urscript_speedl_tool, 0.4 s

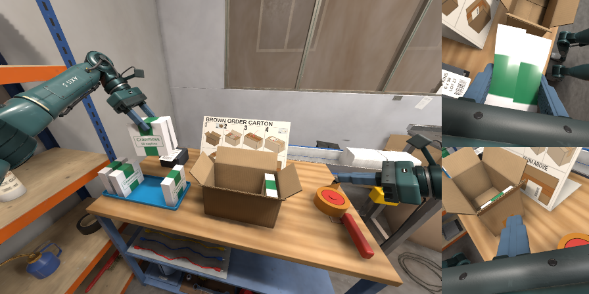R 337 274 307, -63 47 62, 70 0 71, 0. L -244 184 482, 56 83 -6, -10 0 -99, 58. Base. Head 8 30. Camera 506, 0 50 87, 100 0 0

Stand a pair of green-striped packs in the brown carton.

speedl(in_tool([0.000, 0.000, 0.000, 0.00, 0.00, 0.00]), a=5) # right
rq_move(255) # right
speedl(in_tool([0.192, 0.029, 0.107, 0.45, 0.06, -0.77]), a=5) # left
rq_move(126) # left
set_base([0.000, 0.000, 0.000])
set_head([0.00, 0.00])
